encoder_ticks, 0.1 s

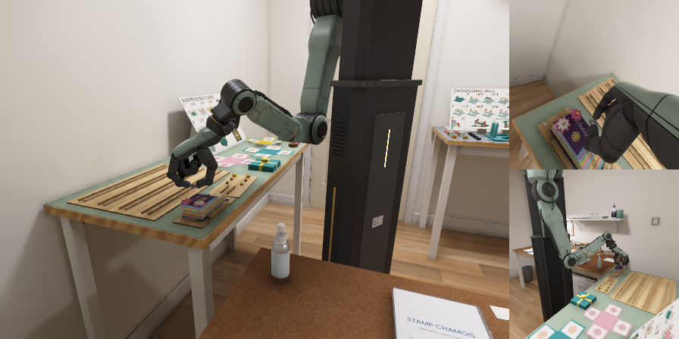R joints -108 9 108 -28 -90 42, 1 516 70, 1 0 -100, 52 86 0, 5, tips 22 38 129, 24 71 130, 8 53 76, -14 51 68. Torso joints 664. Base. Camera -705 721 342, 84 -46 -30, -49 -87 -1
821,2147,3273,1734,1020,2527,5,22,38,129,24,71,130,8,53,76,-14,51,68,664,0,0,2048

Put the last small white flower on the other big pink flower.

811,2178,3222,1743,1045,2533,0,23,43,127,25,67,128,8,53,77,-14,51,68,664,0,0,2048
